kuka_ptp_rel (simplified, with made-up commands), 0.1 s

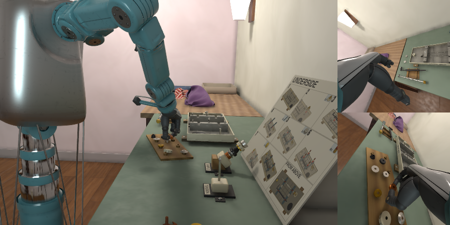R joints 54 100 -99 124 11 -14 65, 303 -412 35, 0 0 -100, 96 28 0, 6, tips 18 31 106, 18 61 108, 6 44 63. L joints 92 -8 -63 90 44 -115 77, 464 -91 347, 0 0 -100, -100 0 0, 96, tips 15 12 123, 21 -106 124, 4 -106 125. Torso joints 324. Base. Camera -416 -1132 332, 69 70 -19, 72 -70 2

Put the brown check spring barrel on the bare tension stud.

R: PTP_REL {A1 -3.16, A2 3.87, A3 4.68, A4 1.99, A5 5.24, A6 0.75, A7 -2.70}
R: GRIP(0.0)
R: SET_middle({middle_x 0.0, middle_y 1.0, middle_z -0.6})
